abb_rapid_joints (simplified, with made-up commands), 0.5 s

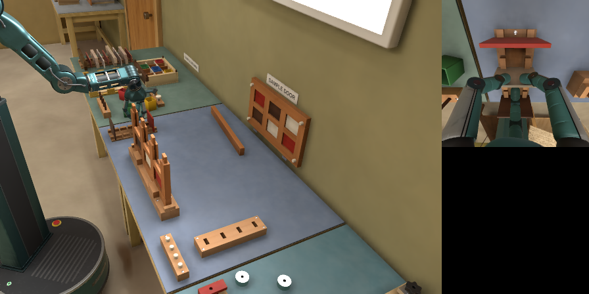R joints -43 25 65 34 -71 121, 374 361 84, -6 -4 -100, 14 -99 3, 20, tips 0 -19 152, 15 9 152, -16 9 152. Torso joints 832. Base. Camera 1018 -997 939, -14 81 -57, 98 20 4
MoveAbsJ [-43.4,24.8,65.1,34.2,-71.5,120.9], v10, fine, tool0;
g_MoveTo 20.0;
Set_thumb [0.0,-19.1,151.9];
Set_index [15.5,8.9,152.0];
Set_middle [-15.5,9.0,151.7];
Set_torso [832.1];
Set_base [0.0,0.0,0.0];

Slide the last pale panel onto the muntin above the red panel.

MoveAbsJ [-43.4,25.0,64.2,34.4,-70.8,120.4], v10, fine, tool0;
g_MoveTo 17.8;
Set_thumb [0.0,-15.7,152.1];
Set_index [12.3,7.4,152.4];
Set_middle [-13.6,7.6,152.0];
Set_base [-0.1,0.0,0.0];
